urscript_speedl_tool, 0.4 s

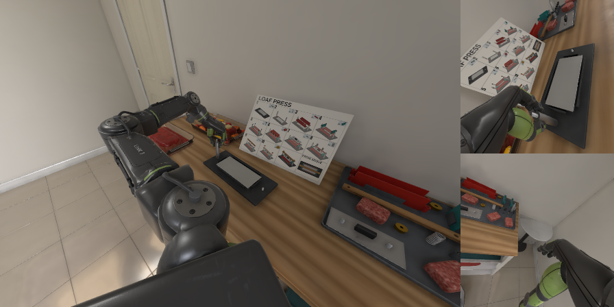R 340 135 -272, 0 100 0, 94 0 33, 96, tips 15 -12 123, 21 106 124, 4 106 125, -13 107 122, -28 104 102. L -60 406 607, -1 100 1, -100 -1 0, 8, tips 15 -32 124, 24 -57 126, 6 -53 124, -10 -40 59, -21 -40 53. Base. Head 71 37. Camera 501, 0 61 80, 100 0 0

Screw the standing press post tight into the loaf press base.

speedl(in_tool([0.001, 0.001, 0.000, 0.00, 0.00, 0.00]), a=5) # right
rq_move(0) # right
set_thumb([0.000, 0.000, 0.000]) # right
set_index([0.000, 0.000, 0.000]) # right
set_middle([0.000, 0.000, 0.000]) # right
set_ring([0.000, 0.000, 0.000]) # right
set_little([0.000, 0.000, 0.000]) # right
speedl(in_tool([0.002, -0.002, 0.001, 0.02, 0.01, 0.93]), a=5) # left
rq_move(255) # left
set_thumb([0.000, 0.000, 0.000]) # left
set_index([0.000, 0.000, 0.000]) # left
set_middle([0.001, -0.005, 0.002]) # left
set_ring([0.000, -0.002, -0.004]) # left
set_little([0.000, 0.000, 0.000]) # left
set_base([0.000, 0.000, 0.000])
set_head([0.00, 0.00])
